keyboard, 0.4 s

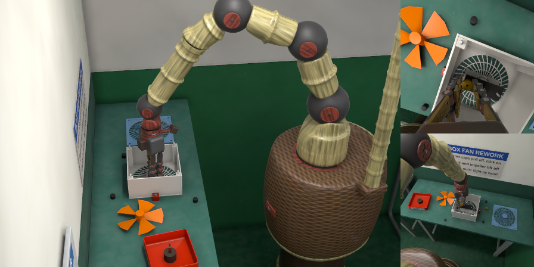R -157 1287 1540, 1 100 -1, -50 1 87, 23. Base. Camera 1344, 0 59 81, 100 0 0

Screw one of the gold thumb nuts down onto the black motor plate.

> e3 x10
